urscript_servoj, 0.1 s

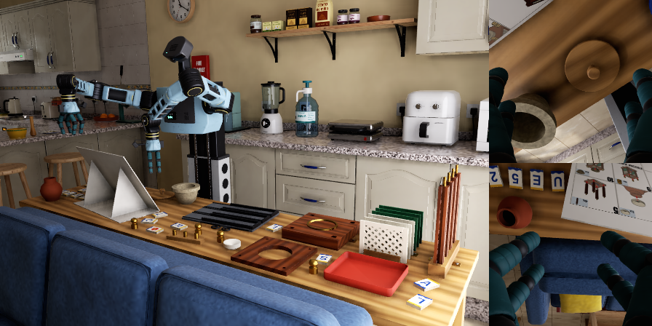R joints 110 54 -98 87 -79 99 124, 512 -300 332, 0 0 -100, 0 100 0, 55, tips 19 -36 131, 19 36 131, -19 36 131, -19 -36 131. L joints 113 10 -121 119 100 -57 145, 312 -2 152, 0 0 -100, -71 -71 0, 112, tips 19 66 131, 19 -66 131, -19 -66 131, -19 66 131. Torso joints 718. Base. Camera 1726 1353 556, -84 -51 -20, -52 86 -2
servoj([1.9251, 0.9388, -1.7072, 1.5266, -1.3703, 1.7302, 2.1602]) # right
rq_move(128) # right
set_thumb([0.019, -0.036, 0.131]) # right
set_index([0.019, 0.036, 0.131]) # right
set_middle([-0.019, 0.036, 0.131]) # right
set_ring([-0.019, -0.036, 0.131]) # right
servoj([1.9768, 0.1699, -2.1040, 2.0787, 1.7402, -0.9886, 2.5344]) # left
rq_move(0) # left
set_thumb([0.019, 0.066, 0.131]) # left
set_index([0.019, -0.066, 0.131]) # left
set_middle([-0.019, -0.066, 0.131]) # left
set_ring([-0.019, 0.066, 0.131]) # left
set_torso([0.718])
set_base([0.000, 0.000, 0.0000])

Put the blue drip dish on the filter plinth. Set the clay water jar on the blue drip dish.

servoj([1.9256, 0.9372, -1.7072, 1.5273, -1.3704, 1.7307, 2.1623]) # right
rq_move(126) # right
set_index([0.019, 0.037, 0.131]) # right
set_middle([-0.019, 0.037, 0.131]) # right
set_ring([-0.019, -0.037, 0.131]) # right
servoj([1.9774, 0.1726, -2.1049, 2.0811, 1.7391, -0.9874, 2.5344]) # left
set_base([0.000, -0.040, -0.0212])
